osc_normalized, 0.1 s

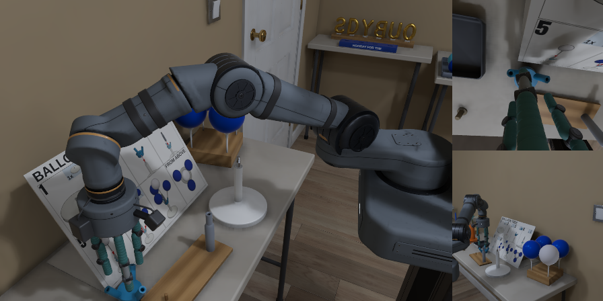R 591 333 857, 0 0 -100, 67 -74 0, 58. Base. Camera 247 729 1440, 26 -81 -53, -95 -30 -1

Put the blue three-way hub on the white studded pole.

[0.000, 0.000, -0.031, 0.000, 0.000, 0.000, 0.10, 0.000, 0.000, 0.000]
